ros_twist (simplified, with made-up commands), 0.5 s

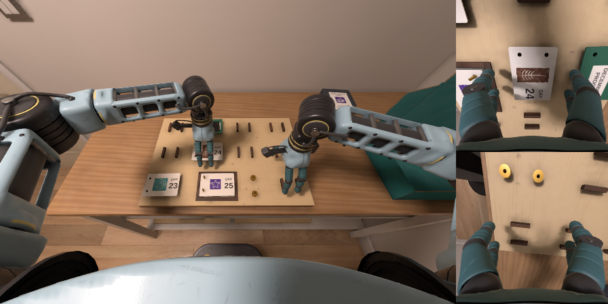R 361 -174 85, 0 0 -100, 99 14 0, 112, tips 19 -65 131, 19 65 131, -19 66 131, -19 -66 131. L 463 74 61, 0 1 -100, 100 0 0, 112, tips 19 65 131, 19 -66 131, -19 -66 131, -19 65 131. Base. Head 0 56. Camera 125 -1 536, 56 0 -83, 0 -100 0

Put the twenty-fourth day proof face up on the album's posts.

right_twist: {linear: {x: 0.000, y: 0.000, z: 0.000}, angular: {x: 0.00, y: 0.00, z: 0.00}}
right_gripper: {position: 0.112}
right_thumb: {thumb_x: 0.000, thumb_y: 0.000, thumb_z: 0.000}
right_index: {index_x: 0.000, index_y: 0.000, index_z: 0.000}
right_middle: {middle_x: 0.000, middle_y: 0.000, middle_z: 0.000}
right_ring: {ring_x: 0.000, ring_y: 0.000, ring_z: 0.000}
left_twist: {linear: {x: 0.004, y: 0.002, z: -0.045}, angular: {x: -0.01, y: 0.00, z: 0.00}}
left_gripper: {position: 0.083}
left_thumb: {thumb_x: 0.000, thumb_y: -0.037, thumb_z: -0.001}
left_index: {index_x: 0.000, index_y: 0.035, index_z: 0.000}
left_middle: {middle_x: 0.000, middle_y: 0.033, middle_z: 0.000}
left_ring: {ring_x: 0.000, ring_y: -0.040, ring_z: 0.000}
cmd_vel: {linear: {x: 0.000, y: 0.000}, angular: {z: 0.000}}
head: {pan: 0.00, tilt: 0.00}
